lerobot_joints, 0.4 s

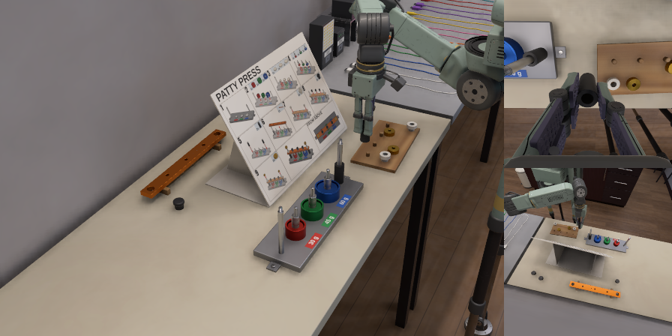R joints 13 110 -64 121 -59 100 -65, 436 284 999, 0 -1 -100, 0 -100 1, 22. Torso joints 607. Base. Camera -9 1510 1756, 44 -70 -56, -86 -51 -4
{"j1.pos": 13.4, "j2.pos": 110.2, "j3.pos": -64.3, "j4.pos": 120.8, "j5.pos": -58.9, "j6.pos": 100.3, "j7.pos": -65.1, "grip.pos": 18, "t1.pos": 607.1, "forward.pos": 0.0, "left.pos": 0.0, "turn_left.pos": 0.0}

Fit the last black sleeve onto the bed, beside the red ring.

{"j1.pos": -1.0, "j2.pos": 115.7, "j3.pos": -68.6, "j4.pos": 106.2, "j5.pos": -58.7, "j6.pos": 101.4, "j7.pos": -64.7, "grip.pos": 16, "t1.pos": 607.1, "forward.pos": 0.0, "left.pos": 0.0, "turn_left.pos": 0.0}
